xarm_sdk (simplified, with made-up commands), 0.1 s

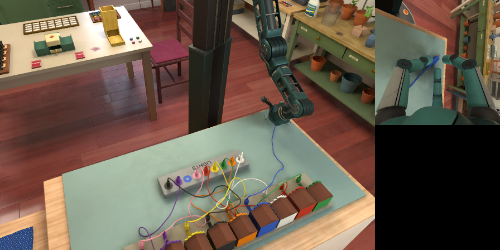R 349 -94 891, -27 71 -65, 69 61 38, 25, tips 0 -20 153, 18 10 153, -18 10 152. Base. Camera 636 -1052 1708, -47 54 -70, 75 66 0
arm.set_servo_cartesian([349.2, -93.7, 890.7, 149.8, -41.1, 152.5])
arm.set_gripper_position(141)
arm.move_thumb(0.0, -20.2, 152.6)
arm.move_index(17.8, 10.3, 152.8)
arm.move_middle(-18.1, 10.5, 152.3)
base.move(0.0, 0.0, 0.0)

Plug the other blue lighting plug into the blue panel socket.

arm.set_servo_cartesian([346.1, -85.3, 882.0, 146.7, -43.5, 154.5])
arm.set_gripper_position(142)
arm.move_thumb(0.0, -20.9, 152.2)
arm.move_index(17.7, 10.8, 152.8)
arm.move_middle(-17.9, 10.8, 152.2)
